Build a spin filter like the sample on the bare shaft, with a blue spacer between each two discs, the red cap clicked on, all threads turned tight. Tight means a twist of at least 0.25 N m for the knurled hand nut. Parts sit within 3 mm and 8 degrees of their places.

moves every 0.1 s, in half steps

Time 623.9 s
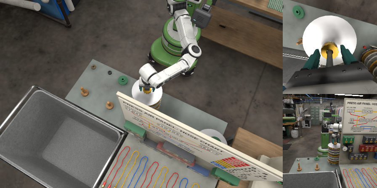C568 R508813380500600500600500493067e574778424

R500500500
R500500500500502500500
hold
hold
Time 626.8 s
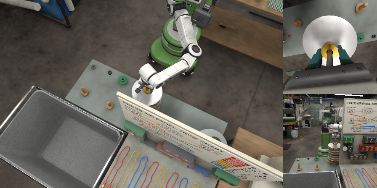C568 R508813380500600500413500548052e574777424

hold
R500496500500500500516
hold
hold
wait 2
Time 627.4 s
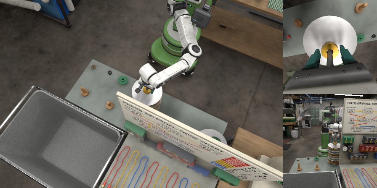C568 R508813380500600500413500549067e574777424

R500500500
R500500500500494500500
R500500500500458500500
R500500500500416500500
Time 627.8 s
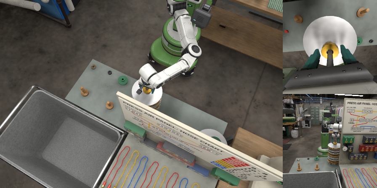C568 R508813380500600500405500530068e574777424

R500500500500396500500
R500500500500394500500
R499500502500392500500
R499498502500392500500
